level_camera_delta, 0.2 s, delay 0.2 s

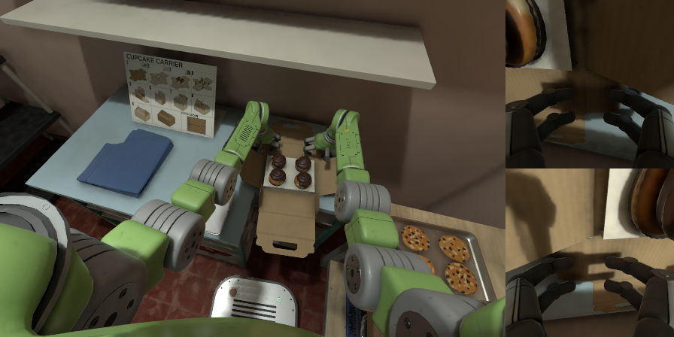R 275 735 560, -10 96 26, -98 -13 12, 40, tips 19 -28 130, 18 28 130, -18 28 130, -18 -28 131. L 54 735 591, 17 96 22, -98 13 16, 39, tips 18 26 130, 18 -28 131, -18 -28 130, -18 28 130. Base. Head 8 57. Camera 742, 0 84 54, 100 0 0

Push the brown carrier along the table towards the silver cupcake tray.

R468504500500500501501t499500501i500500500m500500500 L469503500500500500503t500503502i500500500m500500500r500500501 B500500500
